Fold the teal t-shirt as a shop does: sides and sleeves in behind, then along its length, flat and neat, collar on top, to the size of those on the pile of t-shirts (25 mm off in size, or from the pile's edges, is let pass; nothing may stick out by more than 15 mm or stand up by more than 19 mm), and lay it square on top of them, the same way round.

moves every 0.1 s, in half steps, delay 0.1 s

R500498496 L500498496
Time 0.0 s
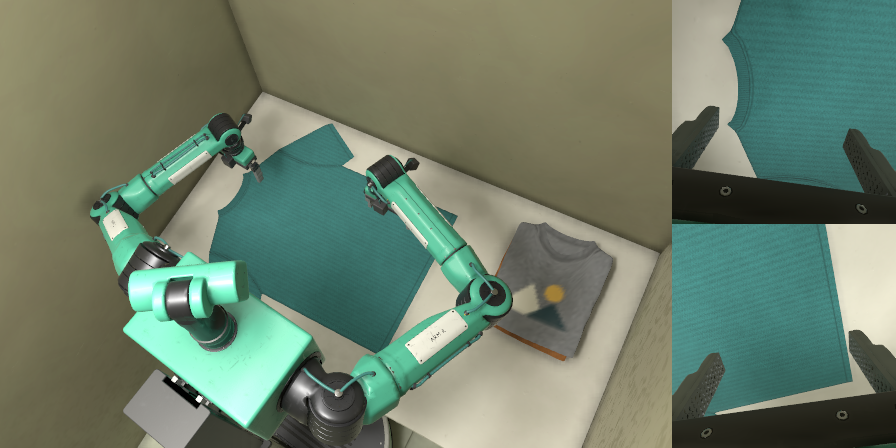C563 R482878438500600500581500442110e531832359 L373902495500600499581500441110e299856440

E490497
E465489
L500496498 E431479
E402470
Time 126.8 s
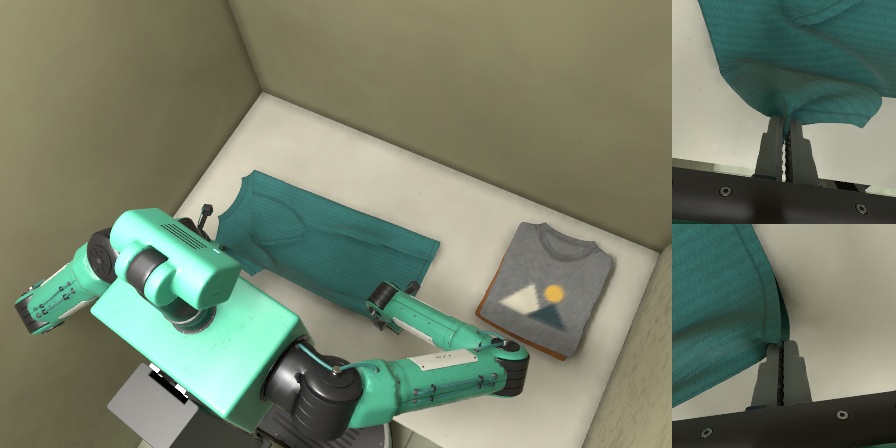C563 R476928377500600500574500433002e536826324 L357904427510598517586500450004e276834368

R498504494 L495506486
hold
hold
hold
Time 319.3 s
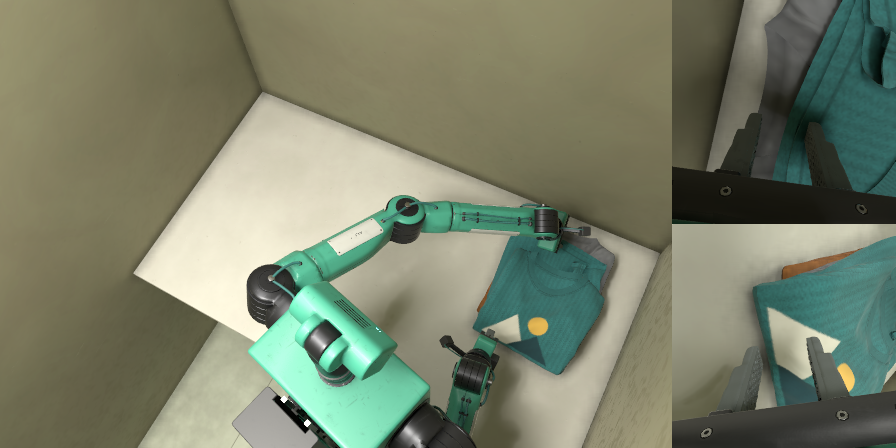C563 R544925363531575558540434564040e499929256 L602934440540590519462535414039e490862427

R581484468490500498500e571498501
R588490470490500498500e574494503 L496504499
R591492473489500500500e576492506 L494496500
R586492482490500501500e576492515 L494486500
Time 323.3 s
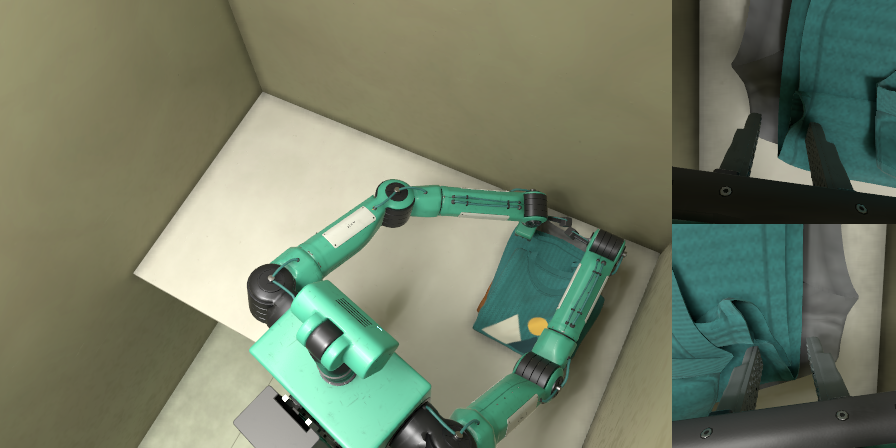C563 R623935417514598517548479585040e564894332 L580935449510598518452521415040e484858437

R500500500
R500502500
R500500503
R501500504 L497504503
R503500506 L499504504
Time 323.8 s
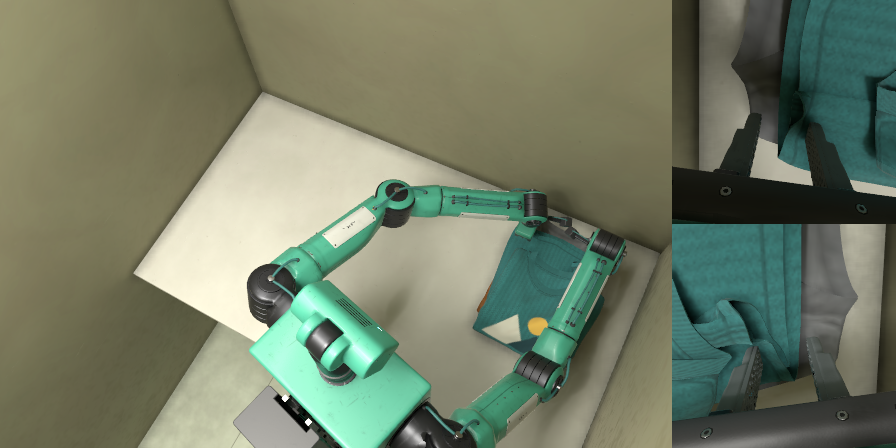C563 R623936418514598517548479585040e564894332 L580935449510598518452520415040e484859437

R503498506
R504500507 L500504506
R506500509 L501502507
R507498510500500497500 L503504509
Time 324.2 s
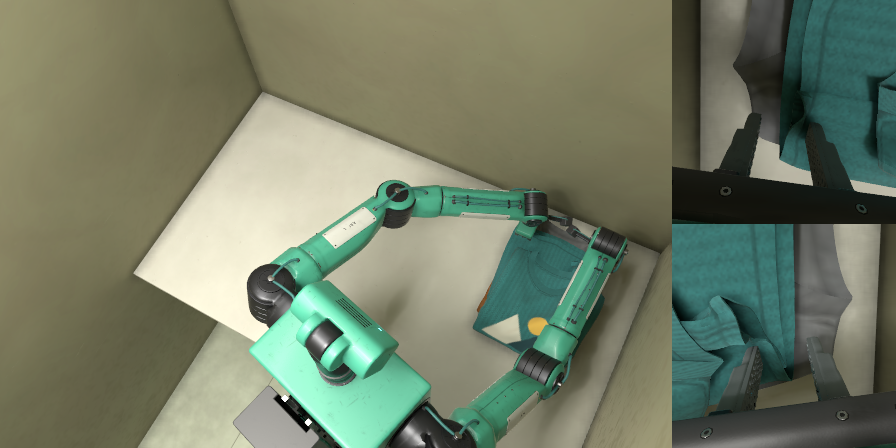C563 R624936419514598517548479585040e565892334 L581935450510598518452520415040e484859436

R507498513 L503504509
R508498514 L503502509
R508500511 L501502510503500497500
R504498507
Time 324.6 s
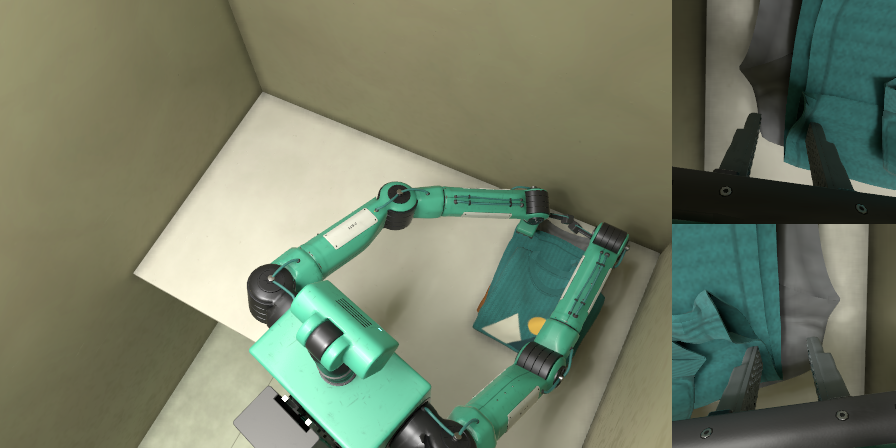C563 R626936422514598516548479585040e565889337 L582935451510598517452520415040e485859435

L499502504
hold
hold
hold
R499500499
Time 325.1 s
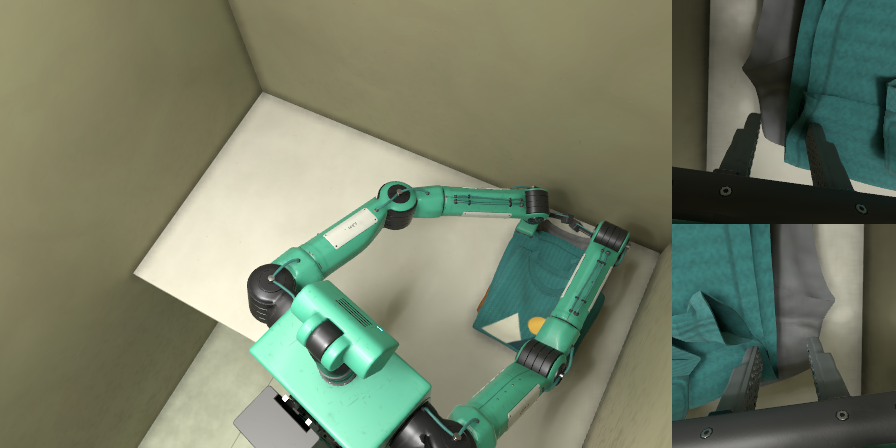C563 R627936423515598517548478585040e566887338 L582935452511598518452521415040e485859435

hold
R500500497
hold
R499500499
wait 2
R500502500 L499504504
hold
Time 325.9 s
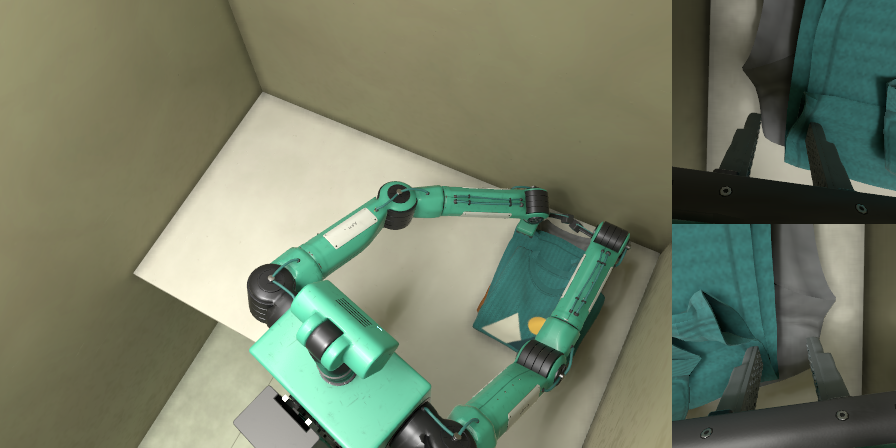C563 R627936423515598517548478585040e566887337 L582935452511598518452521415040e485859435

R501502501 L499504504
L500504506
R501502504 L501504507
R503502506501500499500
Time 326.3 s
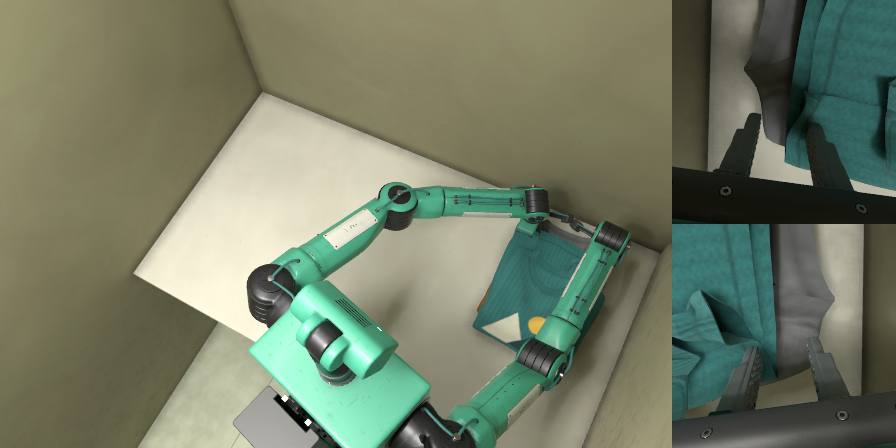C563 R627936423514598516548479585040e566887338 L582935452511598518452521415040e486859435

R503502506 L500504506
R501502507503500497500 L501504507504500499500
R503502509 L501504507
R504502510 L503502509
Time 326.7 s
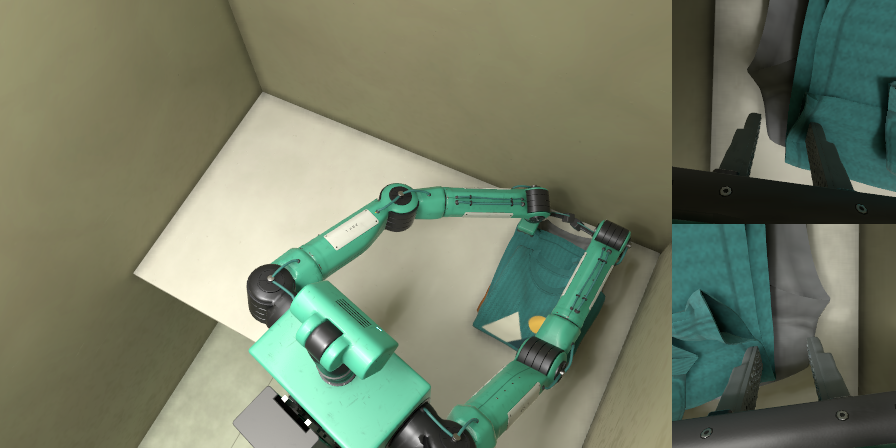C563 R628936424515597517548478585040e566886339 L583935453511598519452522415040e486859434

R506502511503500497500 L503504509503500497500
R506502511 L503504509
R504500513503500497500 L501502507504500499500
R504502513503500497500 L503504509506500497500
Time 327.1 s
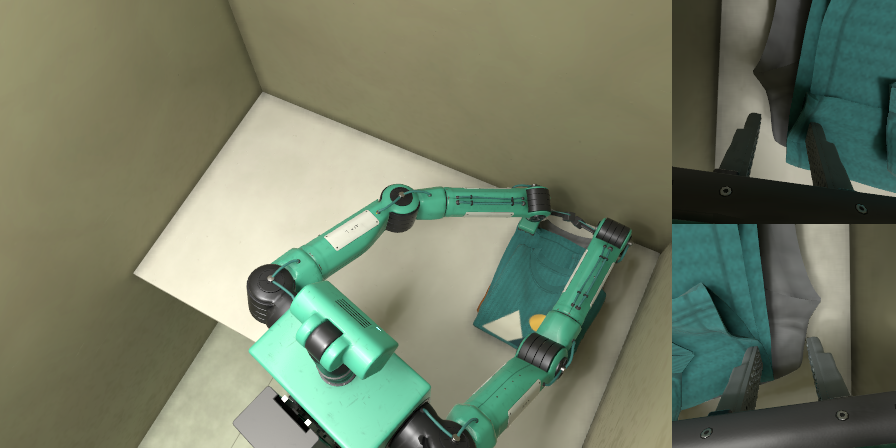C563 R629936426516597518547477585040e566883341 L584935454512597520452523415040e487859433

R506500511504500496500 L503504509
R506500511 L501504510503500497500
R504502510 L501504507
R501502504
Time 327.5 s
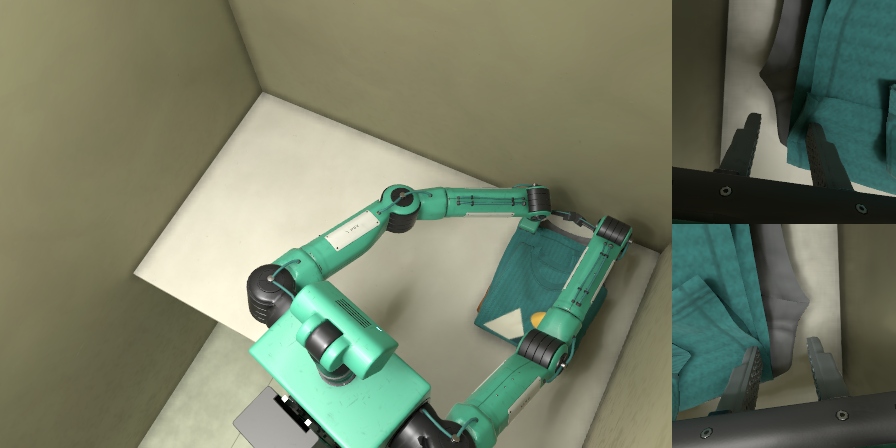C563 R631936428517597519547475585040e566881342 L584935455513597521452525416040e487859433

hold
hold
R501502504504500499500
R504502507
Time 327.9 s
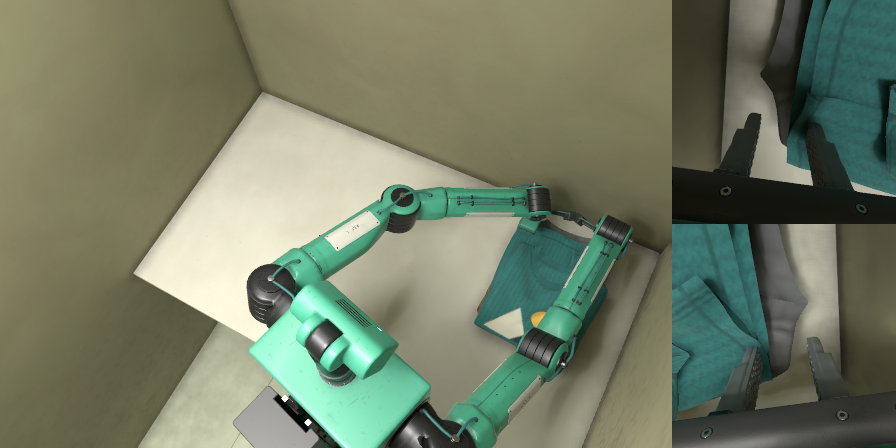C563 R631936428517597519547475585040e566881343 L584935455513597521452525416040e487859433

R504502507503500497500
R503502509
R501502507
R503500506 L499504504
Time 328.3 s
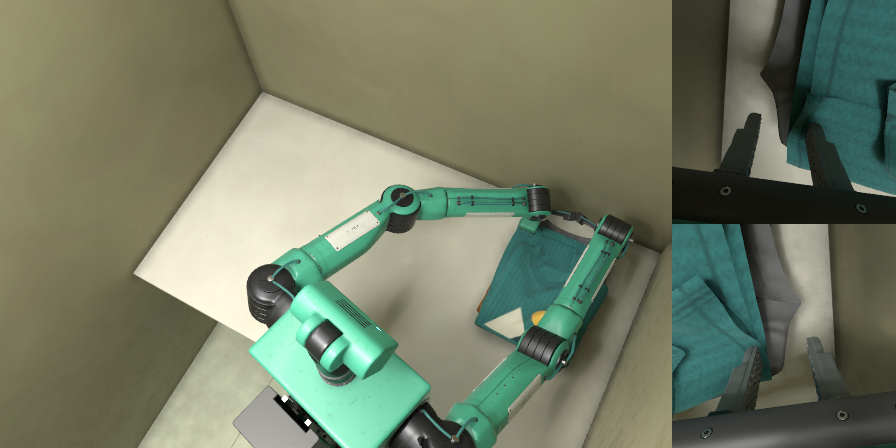C563 R632936430518596520547474584040e566879344 L584935455513597521452525416040e487859433

R501494504 L499498504
R499486504 L499490504
R497476503499500499500 L500482503500500500500
R496470496 L497474497499500501500
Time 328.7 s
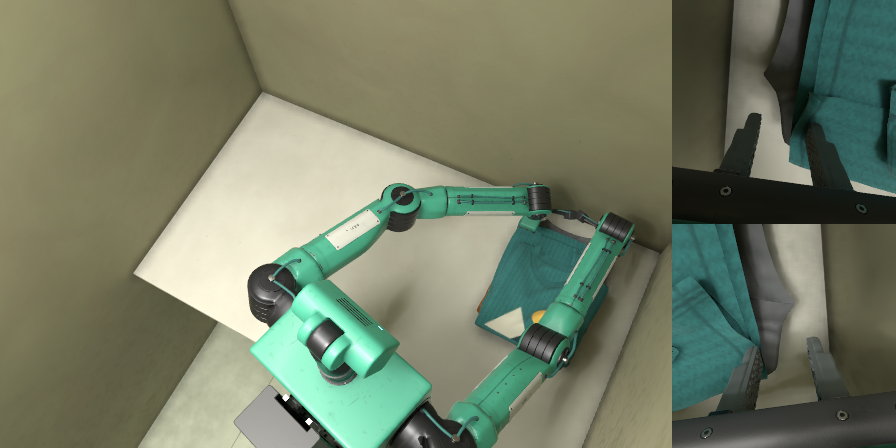C563 R633934431518596520547474584040e567878345 L585934456513597521452525416040e487858433

R489470483494500500500 L493474484496500501500
R482478467489500503500 L488478470493500504500e501486501
R474482453484500504500 L481482455489500508500
R468486439480502505500 L478484446484500510500
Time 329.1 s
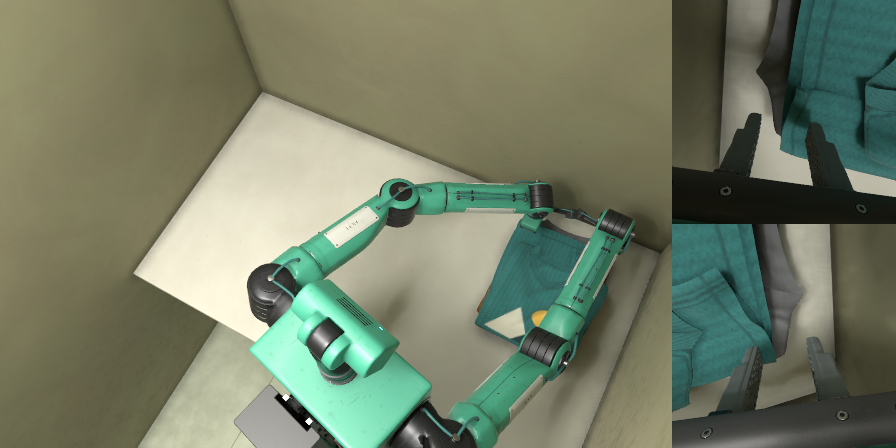C563 R630929426517597514547479586040e567880343 L583929451510598517451520415040e487855435

R467490435477502505500 L475488443483500508500
R471492436477502505500 L476492445483500508500
R472496443480502505500 L481496455483500511500
R476500450480504505500 L486500463483500511500
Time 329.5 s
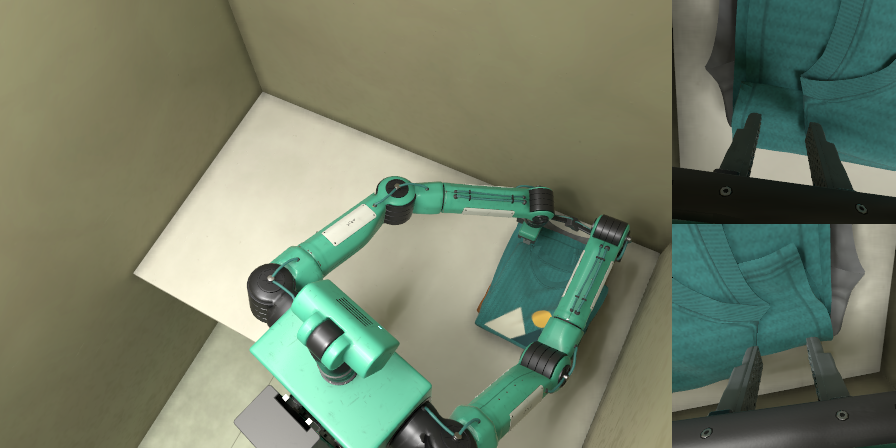C563 R624927412514599498549495587040e568886336 L579927439503600504450505413040e485855437

R481506457480504505500 L489504469483500508500
R483508463483502506500 L489508474484500507500
R487504479 L490506484491500506500
R494500491496500501500
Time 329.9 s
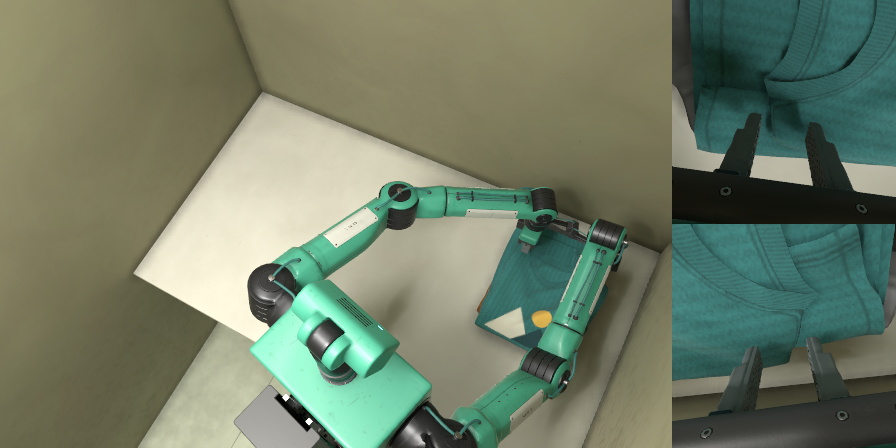C563 R620928404510598486551507586040e568889333 L577929433496600493451492413040e486857434

hold
L497496500
hold
hold
R496496499
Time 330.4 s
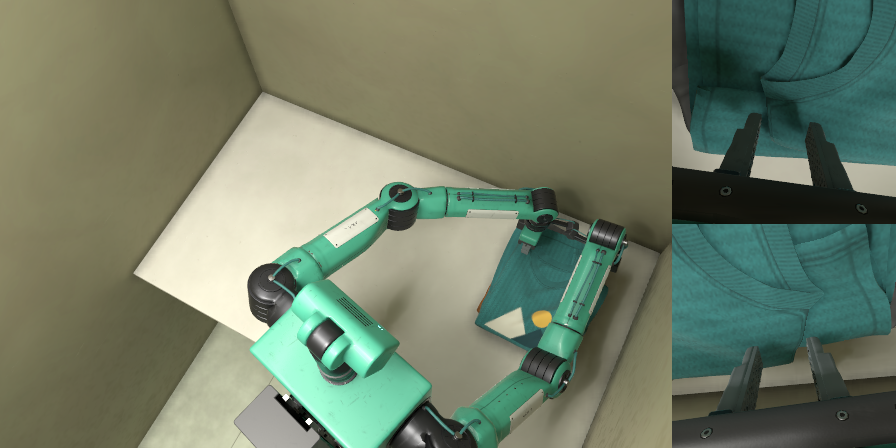C563 R620928403510598484551509586040e568889333 L577928433496600492451491413040e487858434

hold
hold
hold
R497502500500500500496 L497502500500500500496
R499506501 L494508500
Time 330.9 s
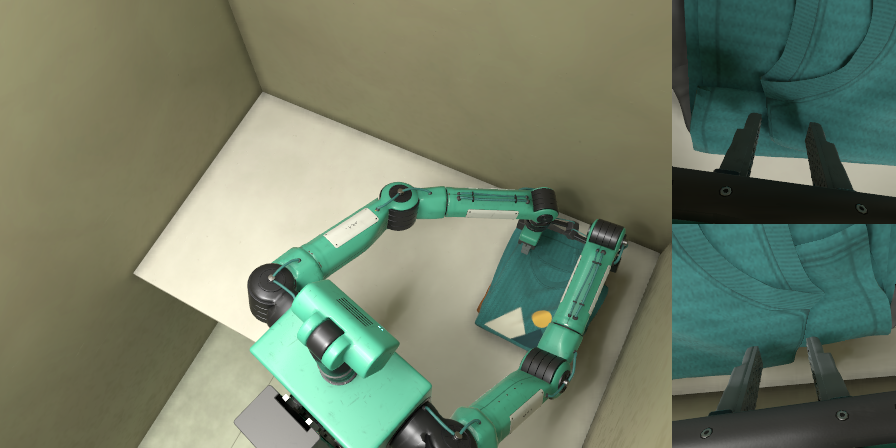C563 R620928403510598484551509586040e568889333 L577928433496600492451491413040e487858434

R501510501 L494512500
R501514501 L496512501
R501516501 L494514500
R501516501 L494514500
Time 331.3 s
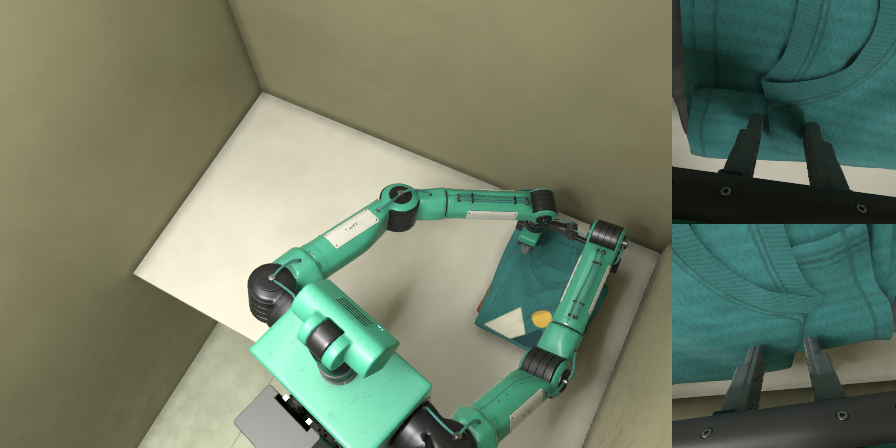C563 R620931404509598484551509586036e567889334 L577931433496600492451491414036e487859433

R501514501 L494514500
R503512503 L496514499
R501512501 L497510500
R500510500 L496508501
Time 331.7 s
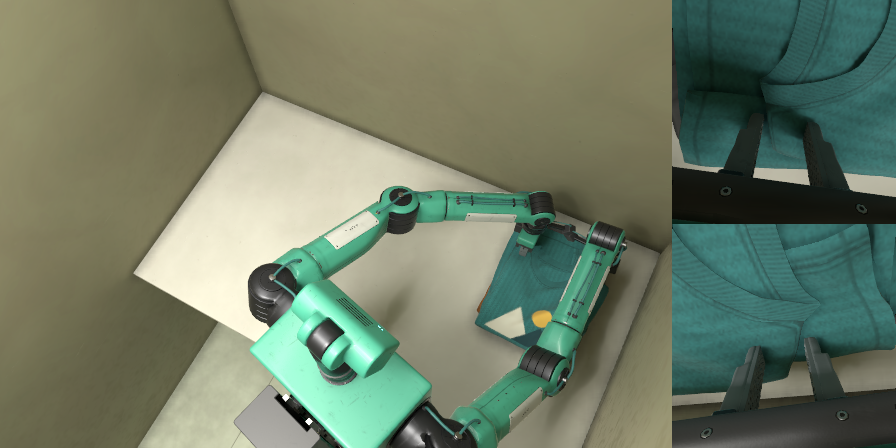C563 R621935405509598484551509586036e567889335 L576935434496600492451491413036e487861433

hold
hold
hold
R501500504501500499490 L500502503500500500490
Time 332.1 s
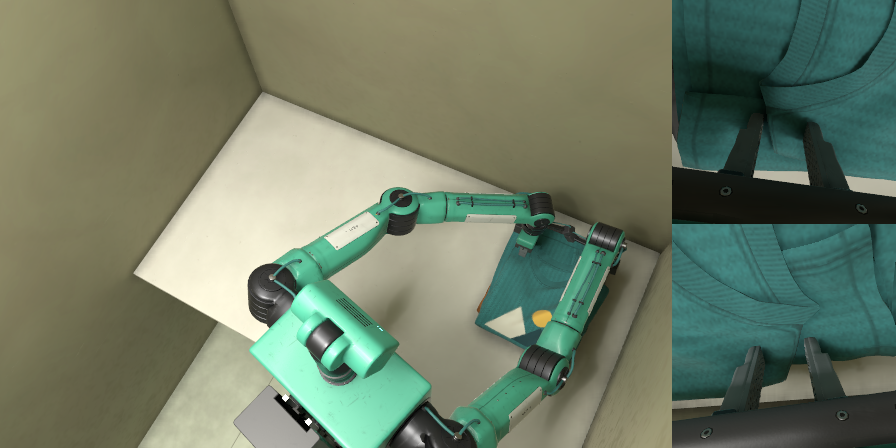C563 R621936405509598484550509586036e567888335 L576936434496600492451491414036e487861432

R503498506501500499490 L500502506500500500490
R501498504 L499500504
L497500503
hold
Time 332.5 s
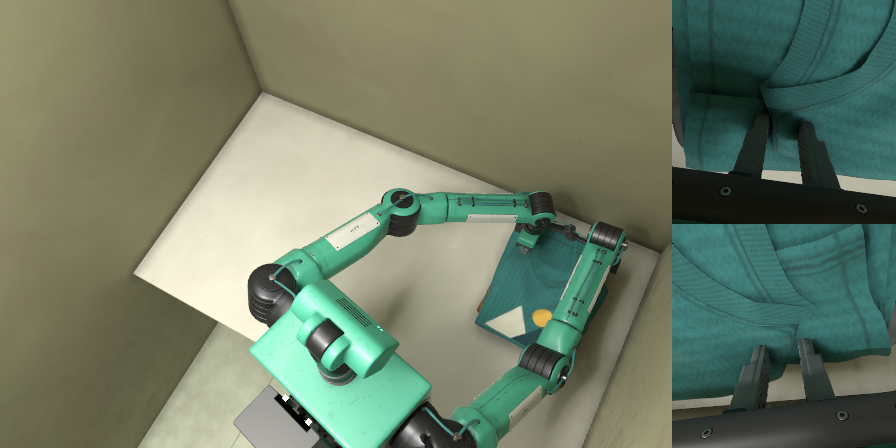C563 R622936406510598485551508586026e567887336 L576936434496600492450491414026e487861431

hold
L497500503501500499503
R499498499500500500503
L496500501500500500497
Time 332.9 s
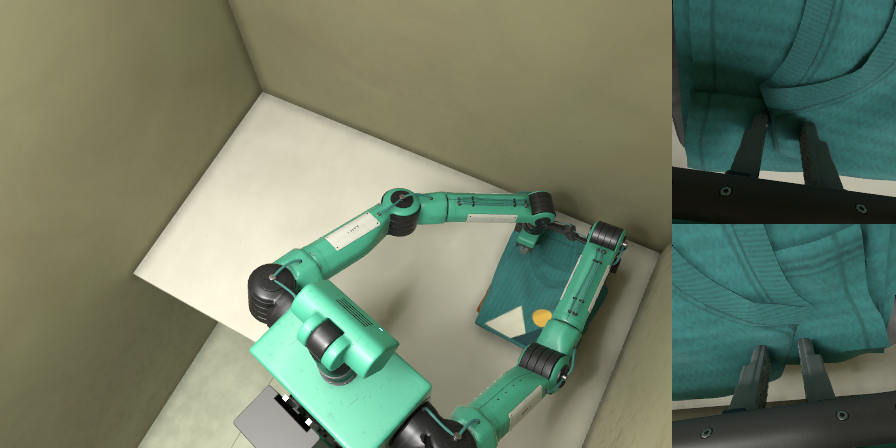C563 R622936406510598485551508586026e567887336 L577936434496600492450491414029e487861431

hold
R497498500500500500497
hold
R497498500500500500492 L497500503500500500490
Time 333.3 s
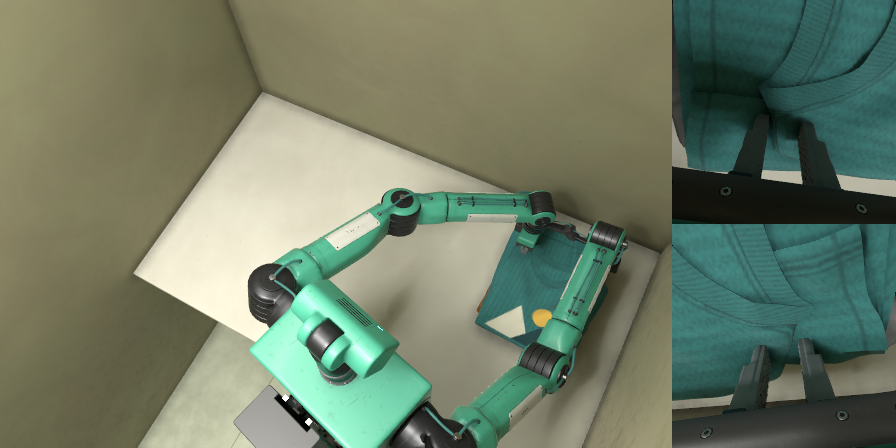C563 R622936406510598485550508586026e567887336 L577936434496600492450491414026e487861431

R500498503 L500500506500500500490
R501498504 L500500506501500499503
hold
hold
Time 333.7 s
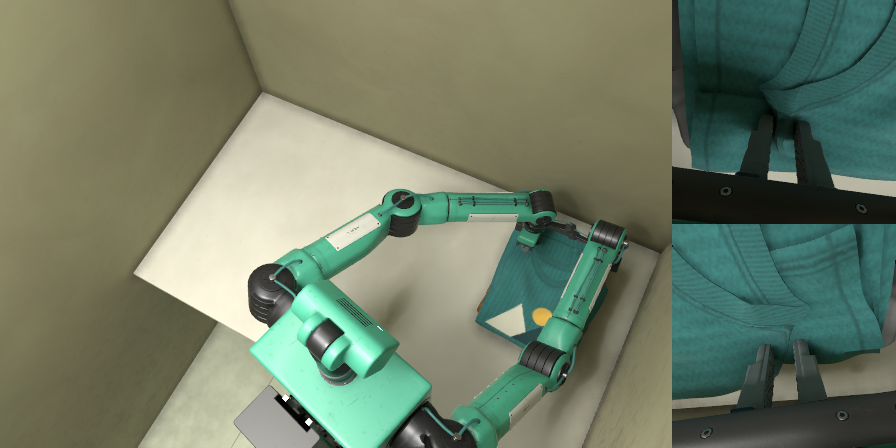C563 R623936407509598485550509586018e567886337 L577936435496600492450491414019e488861431

hold
R497498500500500500503
hold
R497498500500500500497
hold
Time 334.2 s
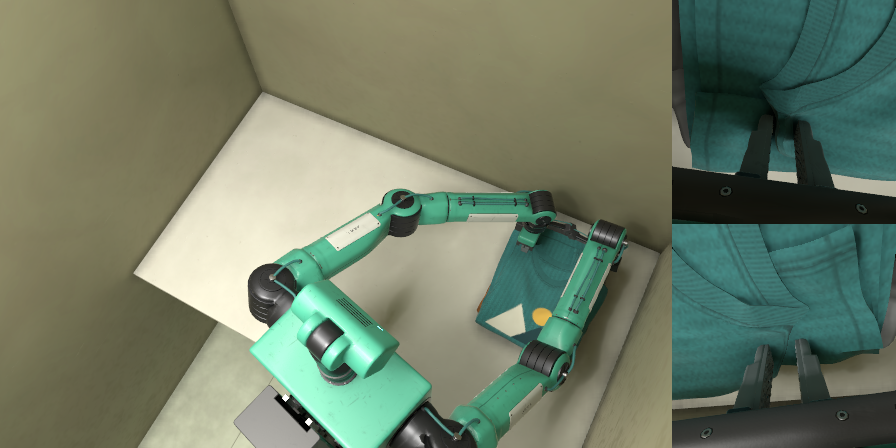C563 R623936407509598485550509586021e567886337 L577936435496600492450491414020e488861431

hold
R500498503501500499492 L499500504500500500490
R501496504 L500500508500500500490
R500496503
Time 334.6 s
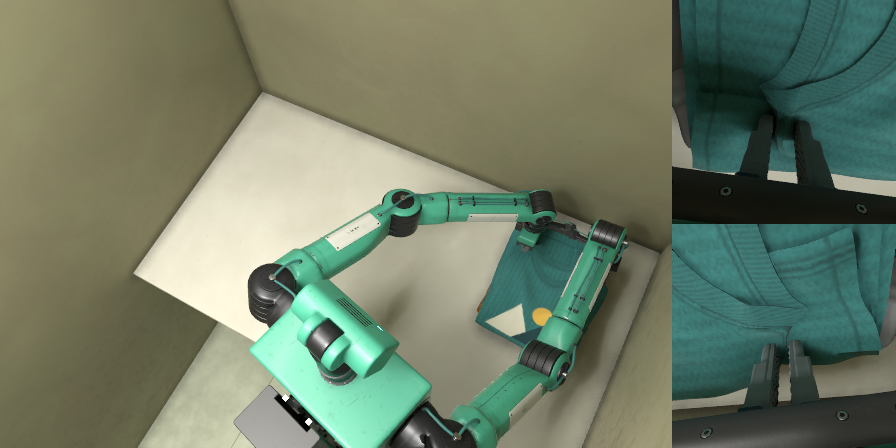C563 R623936407510598485550508586010e567886337 L577936436496600492450491414014e488861431

hold
hold
hold
R499498499500500500503
L499500501500500500503
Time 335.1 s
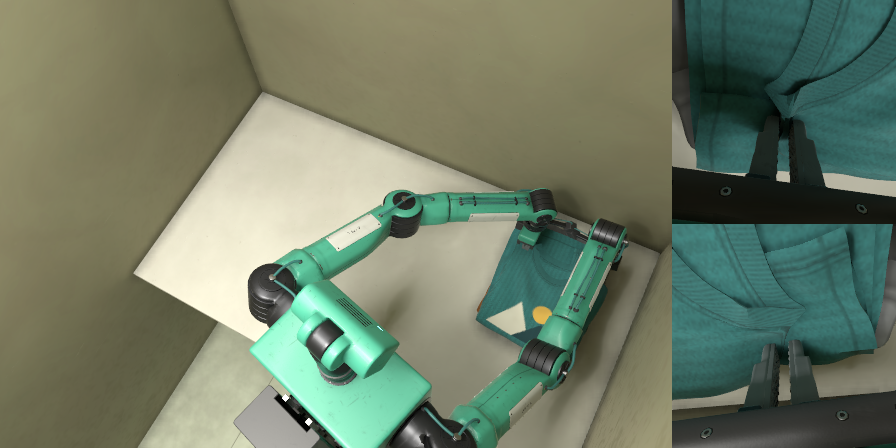C563 R623936408510598485550508586010e567885338 L577936436496600492450491414010e489861430

hold
R496498499500500500497 L497498500501500499497
hold
hold
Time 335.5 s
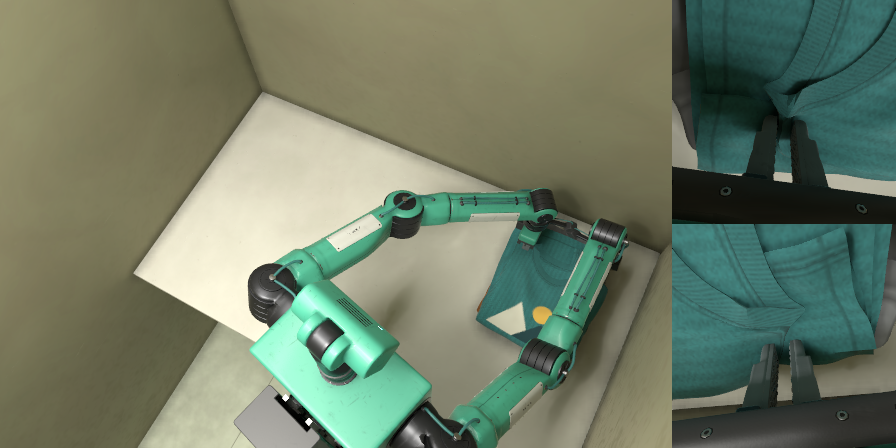C563 R623936408510598485550508586009e567885338 L578936436496600492450491414012e489861430

R501496501500502500490 L497500503500500500489
R501496504 L500498506
hold
hold
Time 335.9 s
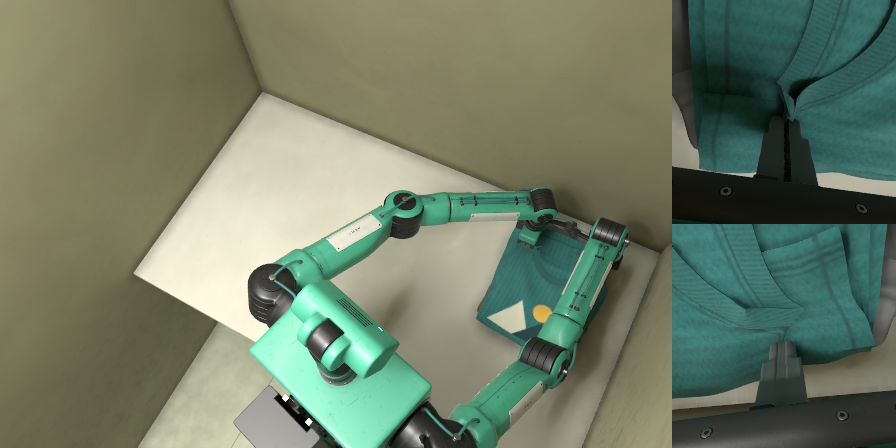C563 R624936408509598485551508586000e567884339 L578936437496600492450491414002e489861429

R499498499
hold
L496500501
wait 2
R497490500
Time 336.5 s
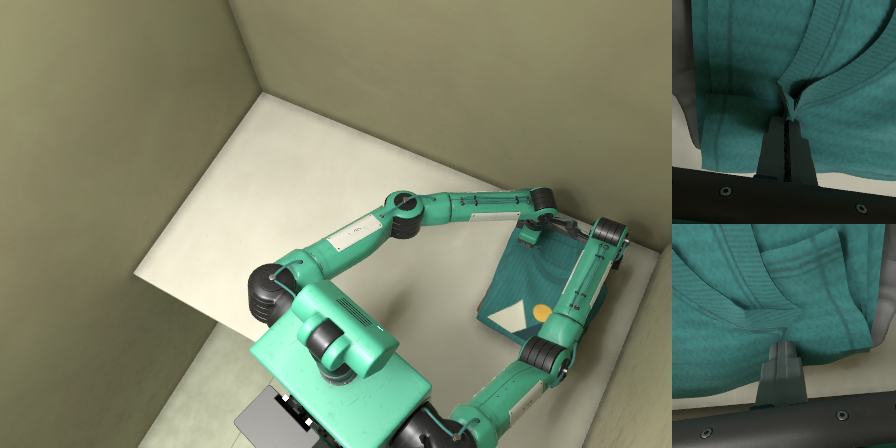C563 R624936408509598485551508586000e567884339 L578936437496600492450491414002e489861429

R496484499501498499500
R496482499
R497484497501500499500
hold
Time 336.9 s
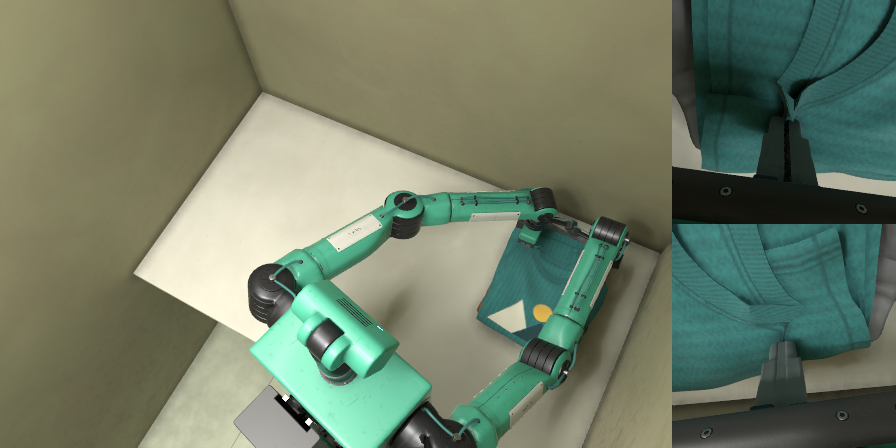C563 R623933408510598486550507586000e568885338 L578936437496600492450491414002e489861429

R497496500
hold
R497496500
R497496497500500500536
R493496490503500497500
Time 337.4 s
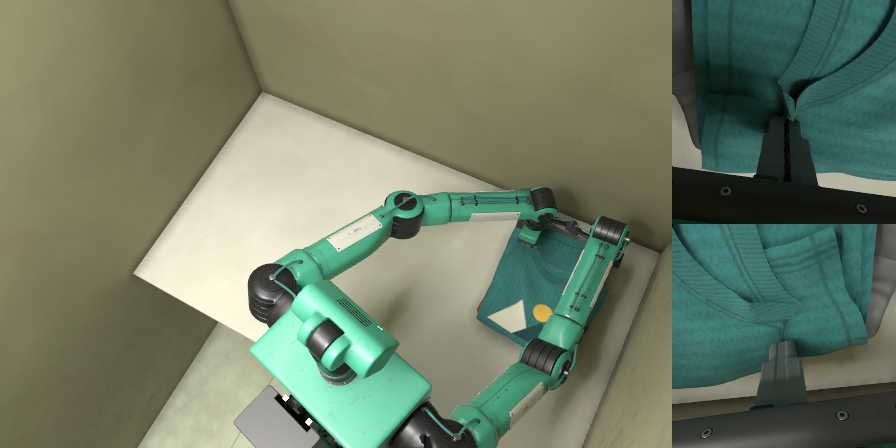C563 R624932408510598486551507586000e568885338 L578936437496600492450491414002e489861429

R487498484507498496500
R489502483507498496500
R492504486507498496500
R493510493506498497500
